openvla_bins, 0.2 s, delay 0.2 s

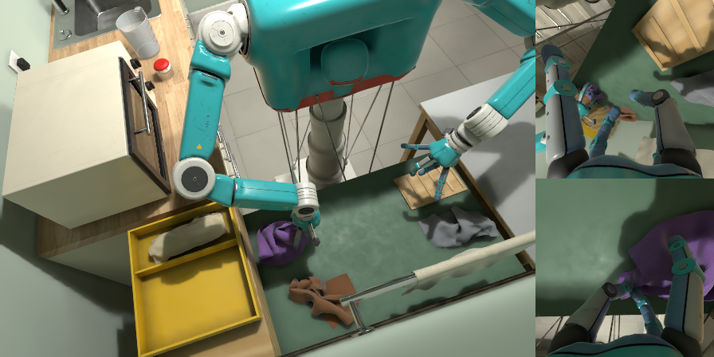R 125 151 1021, 14 46 88, -86 -39 34, 0, tips 0 7 120, 75 0 121, 0 20 120, -75 0 121. L 436 -17 930, -43 55 71, 84 -4 54, 22, tips 0 18 123, 92 0 112, 0 -17 123, -90 0 114. Base. Camera 1773, -14 -46 -88

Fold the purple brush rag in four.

130 124 122 128 128 128 0 128 128 128 128 128 128 128 128 128 128 128 128 128 128 128 128 128 128 45 128 128 128 128 128 128 128 128 128 128 128 128 128 128 128
